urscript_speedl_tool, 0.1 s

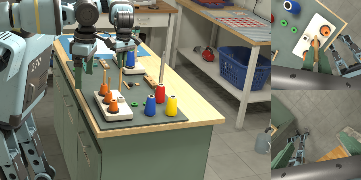R -121 504 1143, 0 100 0, -17 0 -99, 110. L -11 667 1688, 0 100 1, -77 0 -63, 11. Base. Camera 936, 3 42 91, 100 -8 0

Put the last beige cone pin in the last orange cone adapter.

speedl(in_tool([0.000, 0.000, 0.000, 0.00, 0.00, 0.00]), a=5) # right
rq_move(0) # right
speedl(in_tool([0.045, 0.120, 0.015, 0.00, 0.00, 0.00]), a=5) # left
rq_move(255) # left
set_base([0.000, 0.000, 0.00])
